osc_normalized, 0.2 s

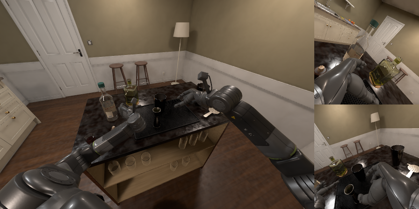R 511 128 232, -8 76 -64, 99 11 0, 40, tips 15 9 124, 15 85 125, 6 44 74, -10 40 66, -21 39 59. L 493 429 117, 91 28 -32, 30 -95 3, 96, tips 15 12 123, 21 -106 124, 3 -106 126, -13 -106 122, -27 -101 104. Camera 72 39 538, 72 34 -60, 43 -90 0

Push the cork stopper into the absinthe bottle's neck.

[-0.002, -0.001, 0.001, 0.000, 0.000, 0.000, 0.16, 0.000, 0.000, 0.000, 0.000, 0.000, 0.000, 0.000, 0.000, 0.000, 0.000, 0.000, 0.000, 0.000, 0.000, 0.000, -0.273, 0.013, -0.030, -0.065, 0.179, 0.068, -1.00, 0.000, 0.000, 0.000, 0.000, 0.000, 0.000, 0.000, 0.000, 0.000, 0.000, 0.000, 0.000, 0.000, 0.000, 0.000]
